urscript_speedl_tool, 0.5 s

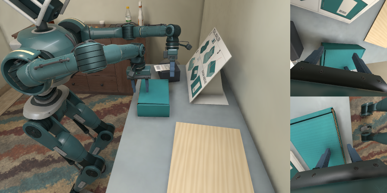R -41 547 822, 4 100 0, -100 4 8, 53. L 120 503 900, -3 92 -38, -10 -38 -92, 90. Base. Camera 632, -2 58 81, 100 4 0

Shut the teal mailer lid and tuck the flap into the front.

speedl(in_tool([0.002, 0.002, 0.015, -0.05, 0.01, 0.00]), a=5) # right
rq_move(134) # right
speedl(in_tool([0.000, -0.001, 0.000, 0.00, 0.00, 0.00]), a=5) # left
rq_move(46) # left
set_base([0.000, 0.000, 0.000])
